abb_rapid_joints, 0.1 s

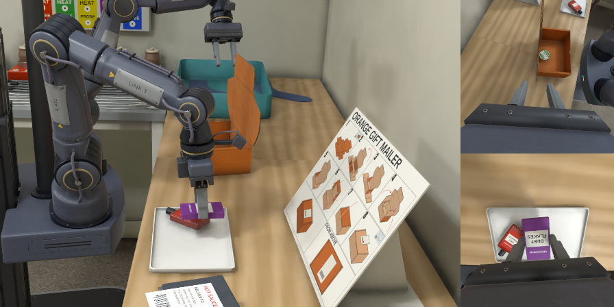R joints 2 -4 -30 103 -18 66 -24, 314 -454 80, 7 -1 -100, -7 -100 0, 51. L joints -17 26 -27 58 25 99 -93, 510 188 237, 0 -56 -83, -100 -2 1, 40. Torso joints 342. Base. Camera 83 -1623 677, 22 90 -37, 97 -23 3
T_ROB_R: MoveAbsJ [2.2,-3.9,-30.4,103.3,-18.4,66.1,-24.0], vmax, fine, tool0;
T_ROB_R: g_MoveTo 50.8;
T_ROB_L: MoveAbsJ [-16.6,25.7,-26.7,58.4,25.3,99.2,-92.8], vmax, fine, tool0;
T_ROB_L: g_MoveTo 39.6;
Set_torso [341.8];
Set_base [0.0,0.0,0.0];

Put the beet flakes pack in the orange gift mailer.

T_ROB_R: MoveAbsJ [-2.0,-5.7,-23.8,106.7,-21.2,68.0,-12.8], vmax, fine, tool0;
T_ROB_R: g_MoveTo 47.5;
Set_base [0.1,0.0,0.0];
